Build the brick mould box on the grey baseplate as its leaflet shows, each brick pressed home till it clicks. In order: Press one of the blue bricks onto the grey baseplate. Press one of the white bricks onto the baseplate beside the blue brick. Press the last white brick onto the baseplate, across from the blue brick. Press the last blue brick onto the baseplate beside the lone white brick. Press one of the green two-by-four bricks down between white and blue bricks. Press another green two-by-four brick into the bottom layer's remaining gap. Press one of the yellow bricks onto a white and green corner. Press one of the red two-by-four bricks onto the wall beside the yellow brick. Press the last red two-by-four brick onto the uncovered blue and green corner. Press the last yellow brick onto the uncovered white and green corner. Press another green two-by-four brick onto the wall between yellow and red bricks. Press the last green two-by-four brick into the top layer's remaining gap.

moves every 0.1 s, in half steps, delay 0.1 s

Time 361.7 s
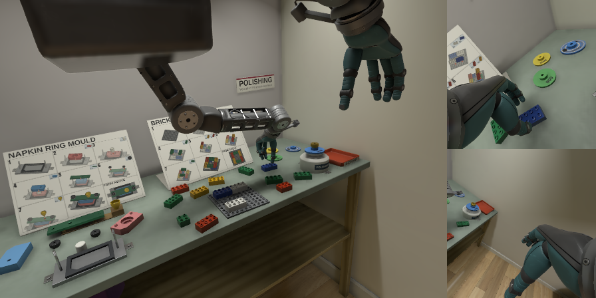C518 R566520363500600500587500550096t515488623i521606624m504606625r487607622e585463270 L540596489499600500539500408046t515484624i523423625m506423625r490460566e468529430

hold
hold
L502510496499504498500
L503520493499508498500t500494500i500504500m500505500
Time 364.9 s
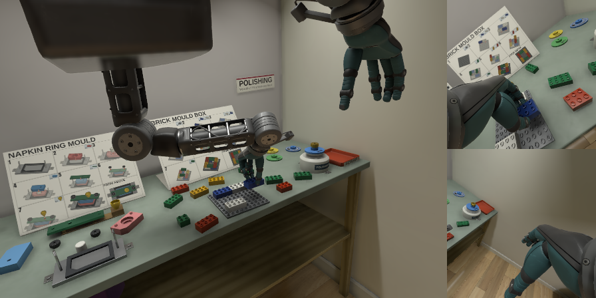C518 R566520363500600500587500550096t515488623i521606624m504606625r487607622e585463270 L517590428500600500543500410027t515474624i523432625m506432625r490457556e437538402

L490520475
L496516491
hold
hold
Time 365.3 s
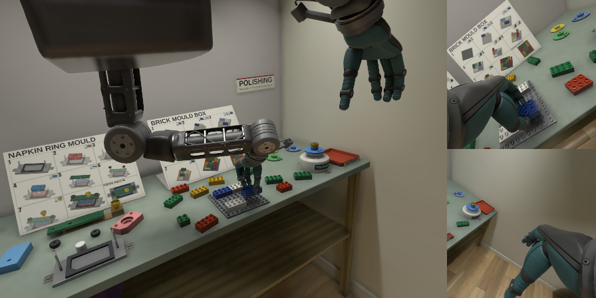C518 R566520363500600500587500550096t515488623i521606624m504606625r487607622e585463270 L515593422500600500544500410027t515474624i523432625m506432625r490457556e435538398

hold
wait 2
L501498502
hold
hold
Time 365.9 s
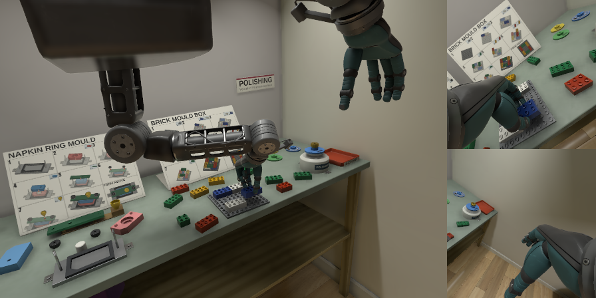C518 R566520363500600500587500550096t515488623i521606624m504606625r487607622e585463270 L515593422500600500544500410027t515474624i523432625m506432625r490457556e435538398

hold
L501506502500502500500
L504514502
L503520500500502500500
L500522500
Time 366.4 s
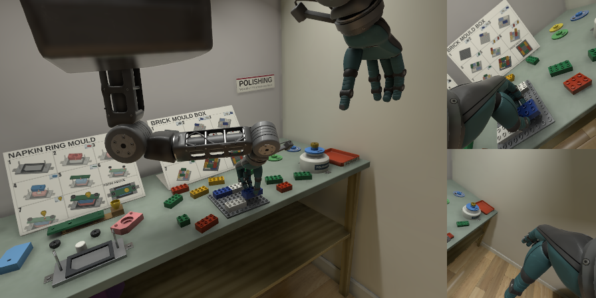C518 R566520363500600500587500550096t515488623i521606624m504606625r487607622e585463270 L516595422500600500543500410027t515474624i523432625m506432625r490457556e435538399

L497522500
L497518500
L498514497
L499510498
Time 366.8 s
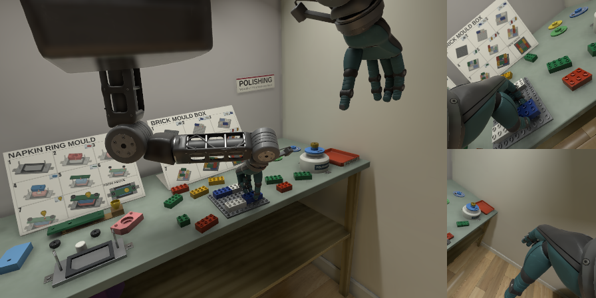C518 R566520363500600500587500550096t515488623i521606624m504606625r487607622e585463270 L515599422500600500543500410027t515474624i523432625m506432625r490457556e435538398

hold
hold
L500502497500502500500t501481495i499510498m500510497
L502502496t502471490i499515496m500515495
L500508497500502500500t502470489m500516494
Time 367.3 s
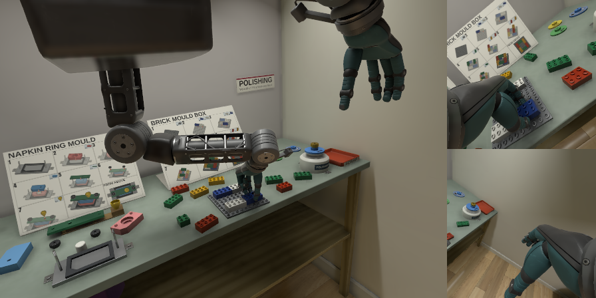C518 R566520364500600500587500550096t515488623i521606624m504606625r487607622e585463270 L515599422500600500542500409026t515473624i523432625m506432625r490457556e435538398

L499512498t502469489i498516495
L494518499t502469488m499516494
L493524497e497500507
L493524497t504468488
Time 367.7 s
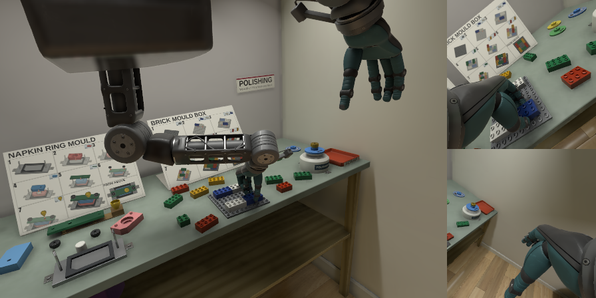C518 R566520364500600500587500550096t515488623i521606624m504606625r487607622e585463270 L515600422501600500542500409026t515473624i523433625m507433624r490457556e435538398

hold
hold
L496506498t503475492i499511497m499512496
L497498500t501491498i500504499m500504499
L500498500t500501500i500499500m500499500
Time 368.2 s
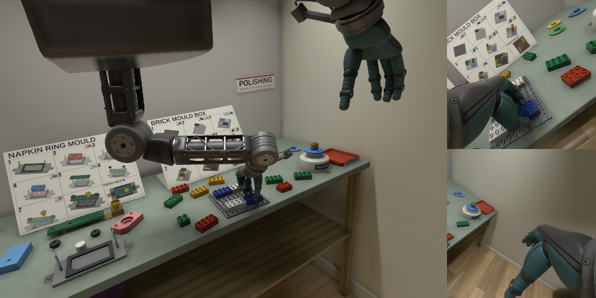C518 R566520364500600500587500550096t515488623i521606624m504606625r487607622e585463270 L515601422501600500542500409026t515474624i523433625m507433624r490457556e435538399

L500498500t500503500i500497500m500497500
Lt500505500i500495500m500495500
Lt500510500i500490500m500490500r500502504
Lt500508500i500493500m500493500r500503506
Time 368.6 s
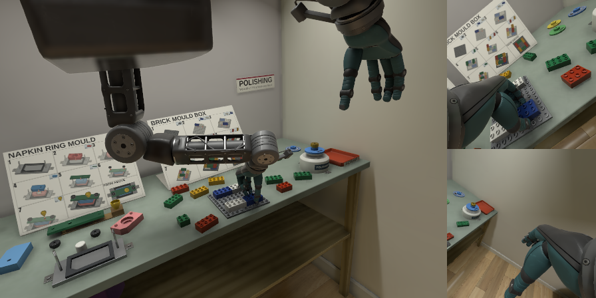C518 R566520363500600500587500550096t515488623i521606624m504606625r487607622e585463270 L515600422500600500542500409032t515477624i523430625m507430625r490457556e435538399

Lt500504500r500503507
Lr500501506
L502484503500502500500
L507464507500504500500r500499503
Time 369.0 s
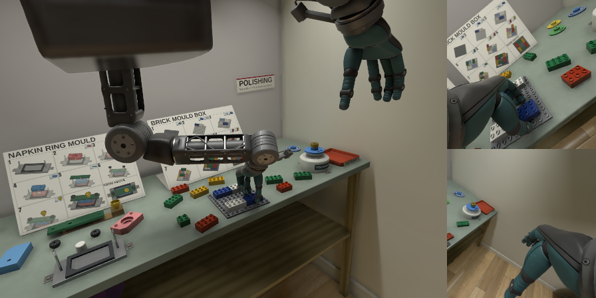C518 R566520363500600500587500550096t515488623i521606624m504606625r487607622e585463270 L515600422500600500542500409046t515484624i523423625m507423625r490461563e435538399

L531460523500508500500
L559472542500516500500
L582486557500520500500
L587494561500520500500e567498546
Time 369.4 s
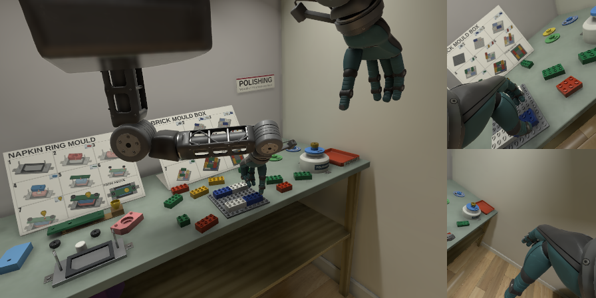C518 R566520363500600500587500550096t515488623i521606624m504606625r487607622e585463270 L521594426500600500536500407046t515484624i523423625m507423625r490460566e439538402

L587498561499520498500e567494546
L585498562499522498500e566490544
L587498561500522500500e566486539
L589498560502522499500e568478555
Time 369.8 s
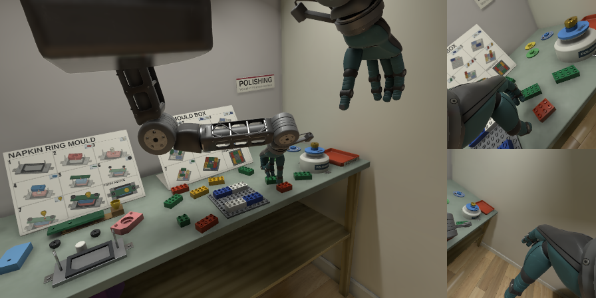C518 R566520363500600500587500550096t515488623i521606624m504606625r487607622e585463270 L539593439500600499521500402046t515484624i523423625m507423625r490460566e453537411

L586500559500522497500e566472559
L581500563499520498500e565470547
L574502553499518498500e561472528
L566502544499516498500
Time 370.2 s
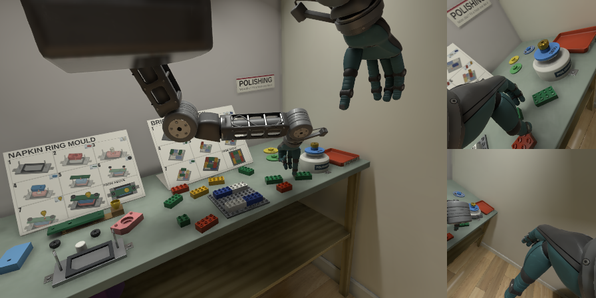C518 R566520364500600500587500550096t515488623i521606624m504606625r487607622e585463270 L557593452499600500506500400046t515484624i523423625m507423625r490460566e468532422

L549510534502512499500
L532516524502508499500
L517516510
L505508504499502498500
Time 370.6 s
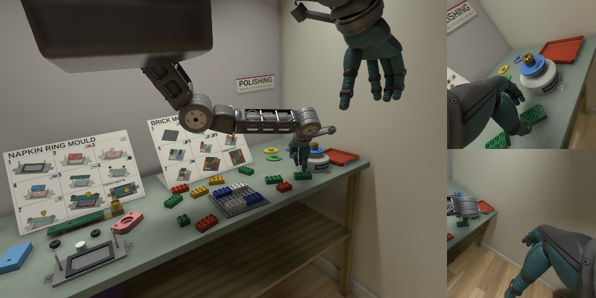C518 R566520364500600500587500550096t515488623i521606624m504606625r487607622e585463270 L568595460499600500497500400046t515484624i523423625m507423625r490460566e478527425

hold
hold
L499510498500504500500
L498522497500506500500t500495500i500504500m500504500
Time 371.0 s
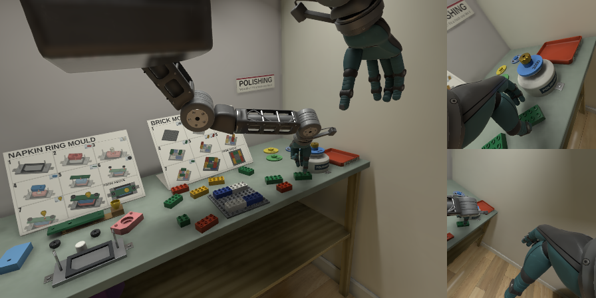C518 R566520363500600500587500550096t515488623i521606624m504606625r487607622e585463270 L569596460500600500496500400046t515484624i523423625m507423625r490460566e478527425

L495528496
L498524497500502500500t500495500i500504500m500504500
L502516499t500496500i500504500m500504500
L501510502t500496500i500504500m500504500
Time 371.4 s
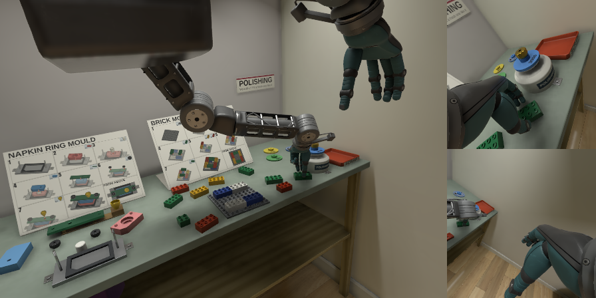C518 R566520363500600500587500550096t515488623i521606624m504606625r487607622e585463270 L568601460500600500493500400038t515479624i523426625m507427625r490460566e478527424

L500506500t500496500m500504500
L500506500t500496500i500504500m500504500
Lt500496500m500504500
Lt500501500i500504500m500499500
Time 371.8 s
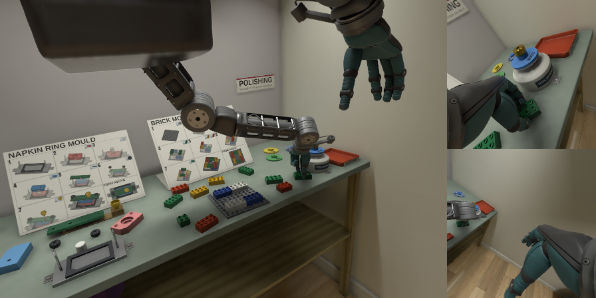C518 R566520363500600500587500550096t515488623i521606624m504606625r487607622e585463270 L568602460500600500493500400030t515475624i523430625m507431625r490460566e479527424

Lt500495499i500501500m500501500
Lt501488497i500503499m500504498r500500497
Lt502482495i499505498m499508497
Lt502483495i499507498r500500497
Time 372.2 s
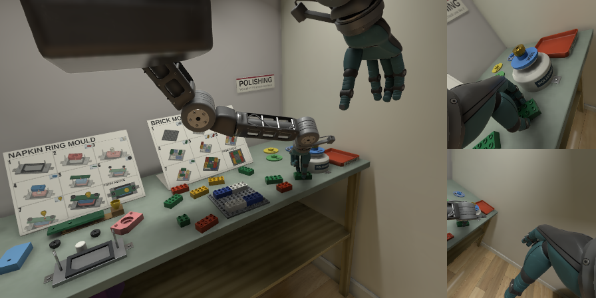C518 R566520363500600500587500550096t515488623i521606624m504606625r487607622e585463270 L568602460500600500493500400028t515475624i524432625m507431625r490460566e479527424

L500486500500502500500m499508498r500500497
L499460498500504500500t501484496i499508498r500500497
L484448494500514500500r500500497
L460452484500526500500r500500497
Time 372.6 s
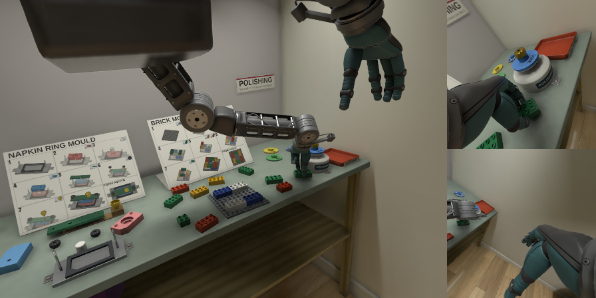C518 R566520363500600500587500550096t515488623i521606624m504606625r487607622e585463270 L568599460500600500491500400027t516473624i523431625m506431625r490460561e477527424

L436466474501536502500e394522530
L426478469500540500500r500499497e387514533
L425486467500540500500e388504532
L424492465500538500500e393496529
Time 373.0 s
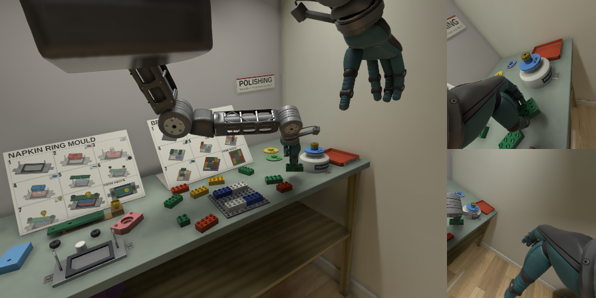C518 R566520363500600500587500550096t515488623i521606624m504606625r487607622e585463270 L557591455500600500469500405027t516473624i523431625m506432625r490459558e458531430

L424498465500538500500t500485496r500499499e399486530
L424500465500538500500e403478532
L425500467500538500500
L424500465500538500500
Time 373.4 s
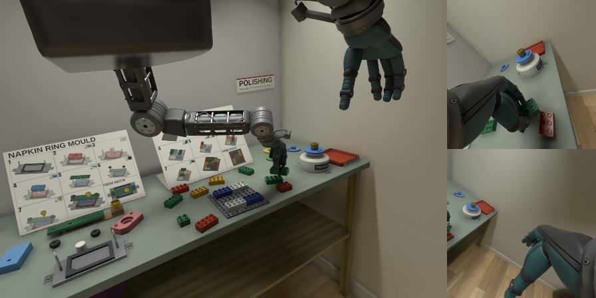C518 R566520363500600500587500550096t515488623i521606624m504606625r487607622e585463270 L541590448500600500444500417027t515473624i523431625m506431625r490458556e436529436

L424500465500538500500
L424500465500540500500
L428502467498538501500
L432504470498536501500e444442539
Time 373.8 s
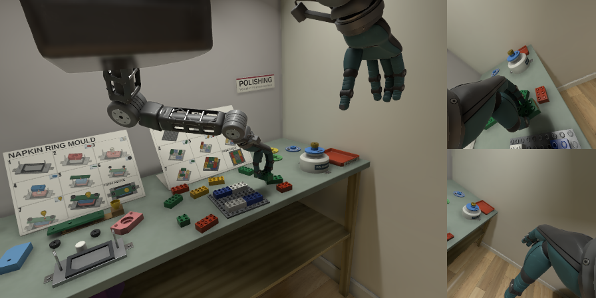C518 R566520363500600500587500550096t515488623i521606624m504606625r487607622e585463270 L525590440500600501423501436027t515473624i523431625m506431625r490458556e418520443

L446510475500528500500e460452530
L464520484500520500500
L481520491500510500500
hold
